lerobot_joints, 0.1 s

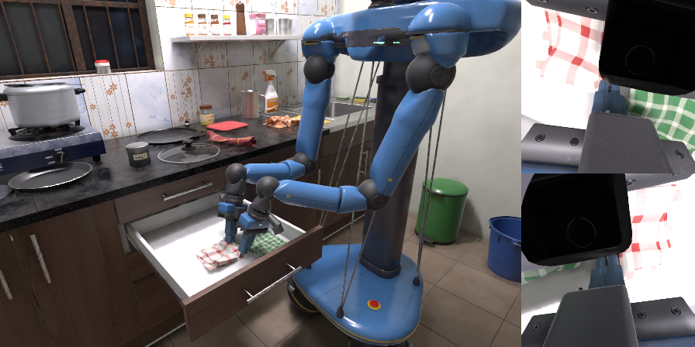R joints -5 5 99 13 -84 -95, 532 -125 585, 30 25 -92, 93 15 35, 3. L joints -33 12 90 -5 -79 -50, 520 -50 585, 36 -14 -92, -93 -15 -34, 2. Torso joints 447. Base. Camera 886 707 1182, -47 -80 -37, -86 52 -4
{"right_j1.pos": -5.1, "right_j2.pos": 4.9, "right_j3.pos": 98.5, "right_j4.pos": 13.0, "right_j5.pos": -84.1, "right_j6.pos": -95.2, "right_grip.pos": 3, "left_j1.pos": -33.0, "left_j2.pos": 11.8, "left_j3.pos": 89.9, "left_j4.pos": -4.6, "left_j5.pos": -79.3, "left_j6.pos": -49.7, "left_grip.pos": 2, "t1.pos": 447.0, "forward.pos": 0.0, "left.pos": 0.0, "turn_left.pos": 0.0}

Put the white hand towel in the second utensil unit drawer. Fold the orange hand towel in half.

{"right_j1.pos": -5.1, "right_j2.pos": 4.9, "right_j3.pos": 98.4, "right_j4.pos": 13.0, "right_j5.pos": -84.3, "right_j6.pos": -95.4, "right_grip.pos": 6, "left_j1.pos": -33.1, "left_j2.pos": 11.7, "left_j3.pos": 89.8, "left_j4.pos": -4.5, "left_j5.pos": -79.3, "left_j6.pos": -49.6, "left_grip.pos": 2, "t1.pos": 447.0, "forward.pos": 0.0, "left.pos": 0.0, "turn_left.pos": 0.0}
